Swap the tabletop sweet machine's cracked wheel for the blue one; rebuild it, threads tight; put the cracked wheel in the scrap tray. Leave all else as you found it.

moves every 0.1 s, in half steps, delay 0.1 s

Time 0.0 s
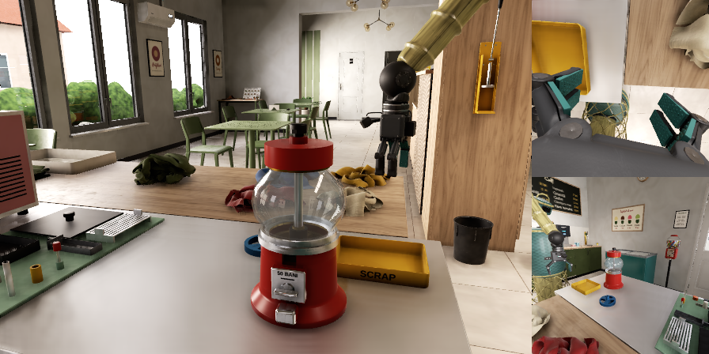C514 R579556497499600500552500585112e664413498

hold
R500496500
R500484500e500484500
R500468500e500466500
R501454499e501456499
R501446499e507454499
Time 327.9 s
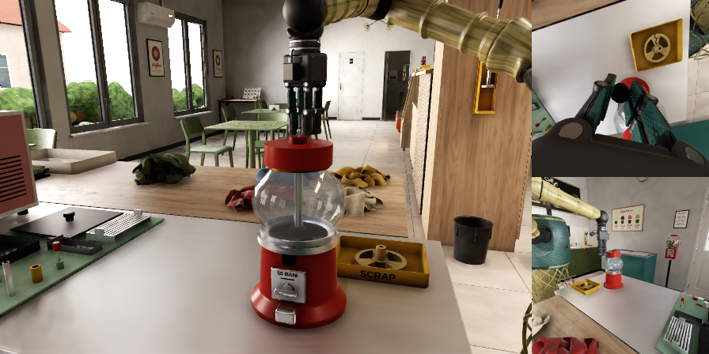C514 R519521457500600501567500426026e582440557

R483458400499474499500e453468421
R480464398499478501500e456470418
R483468398499482501500e459474415
R486476409499488501500e464482424
R488486426499494501500
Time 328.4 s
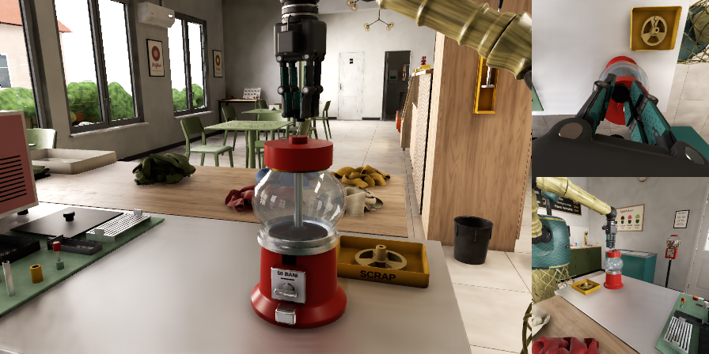C514 R514510430500600500582500443026e569432535

R491502456
R496514482
R500518494
R501512499500500500500
R500506500
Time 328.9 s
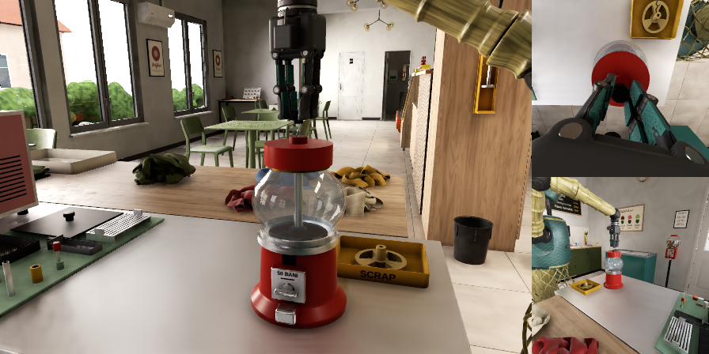C514 R512511419500600500583500445026e565430525

hold
hold
hold
hold
R501500499
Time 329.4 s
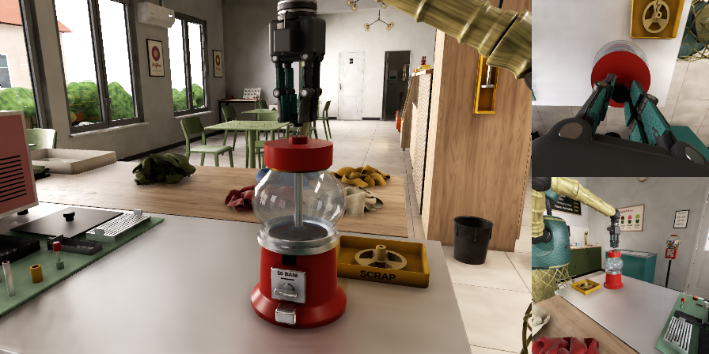C514 R512511419500600500583500445026e564431525

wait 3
R501500501
R503504500
R503506500
R500508500
R500508500
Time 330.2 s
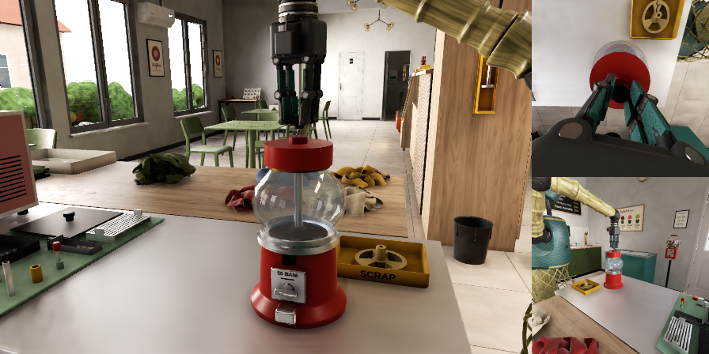C514 R512512419500600500583500445026e564431525

R500508500
R501508499
R501508499
R500508500
R500508500
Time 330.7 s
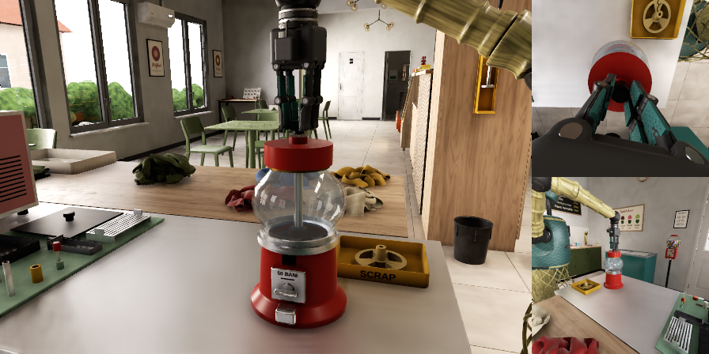C514 R512515419500600500583500445026e564431525

R500500500
hold
hold
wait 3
R501500499500544500500
R501500499500588500500
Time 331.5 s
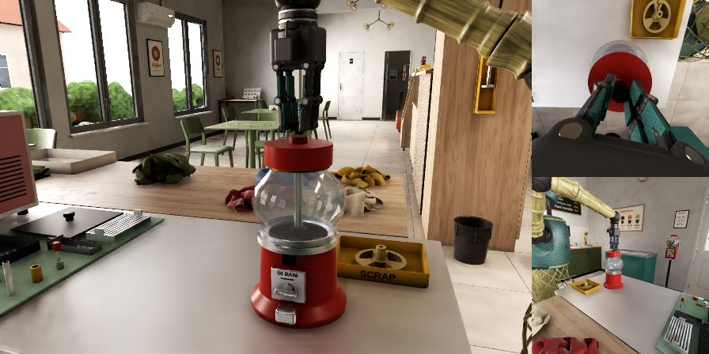C514 R512515419500600500583500445026e564432525

R501500499501606501500e515462481
R501500499501608501500
R500500497501610501500
R502500496503612500500e519456468
R502500496503610500500
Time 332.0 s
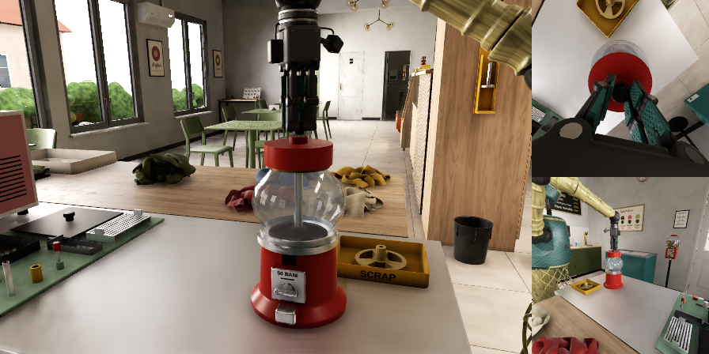C514 R512515419500600500505500400026e568421520

R502500496503610500500
R502500496503610500500
R500500494503610500500e525452454
R500500494503610500500
R500500494501610499500
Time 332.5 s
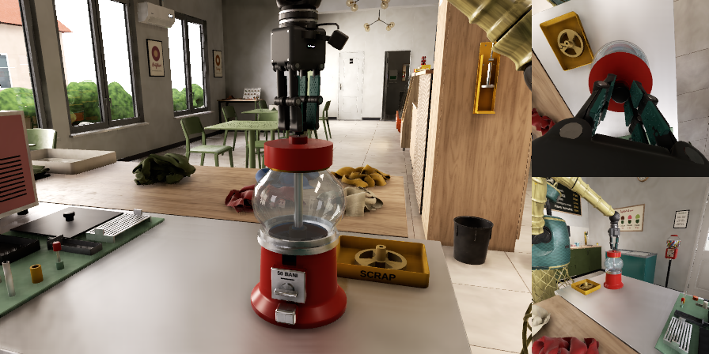C514 R512515419500600500417500444026e575409510

R499500493501610499500
R499500493501610499500e529454437
R497500494501610501500
R499500496501610501500
R499500496501610501500
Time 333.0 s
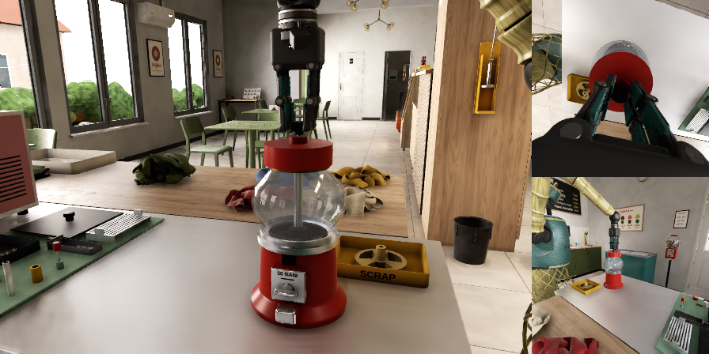C514 R512515419500600500410500543026e583395494

R497498494501608501500e536466422
R496498496501610501500
R496498496501610501500
R496498496501610501500
R496498496501610501500
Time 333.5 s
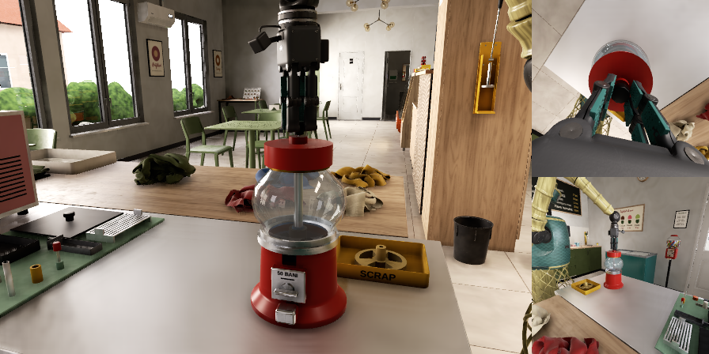C514 R512515419501600500491500600026e593386472

R497498497501610501500e537488405
R497498497501610501500
R497498497503610500500
R497498497504610502500
R497498497503610500500e531510399
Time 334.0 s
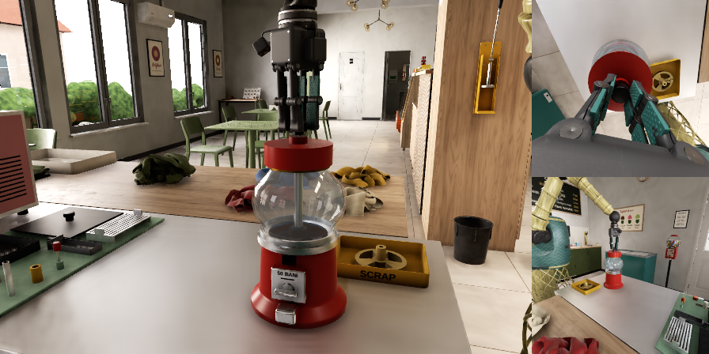C514 R512515419500600499581500559026e603383447

R497498497503608500500e525514410
R497498497503604500500e514510448
R497498497503596500500e506506480
R499498499501592501500e503502492
R499498499500592500500e503500497
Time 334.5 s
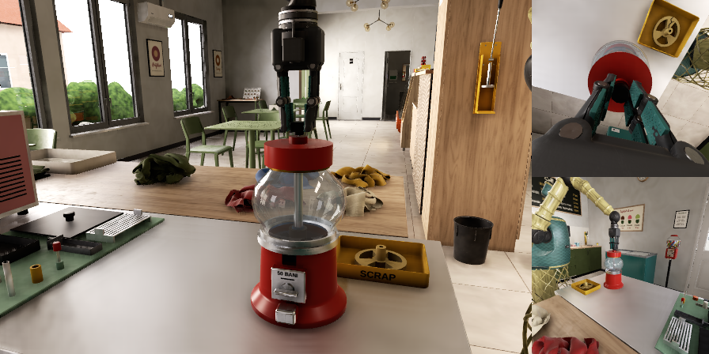C514 R513515419500600500594500465026e608386430

R499498496500582500500e498498507
R499498496501550501500e498498510
hold
hold
R500500497500500500500
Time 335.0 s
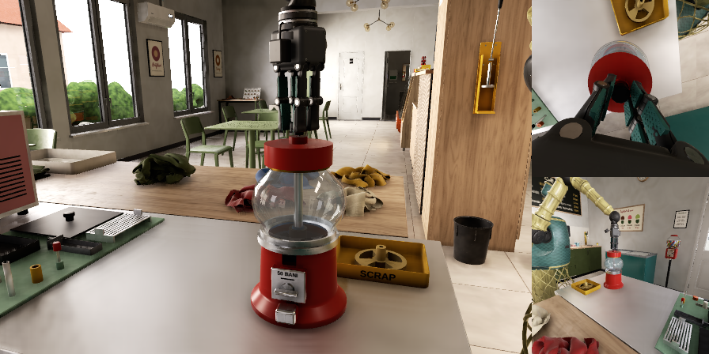C514 R513515419500600500560500420026e608386432

hold
hold
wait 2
R500500500500500500500
hold
hold
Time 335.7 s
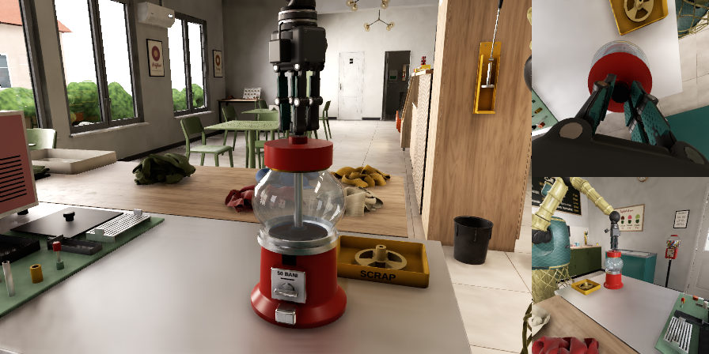C514 R513515419500600500559500419026e608386432

hold
R500498497500498500515
R499498496500496500500
hold
R501500499500490500500
R503500500500454500500
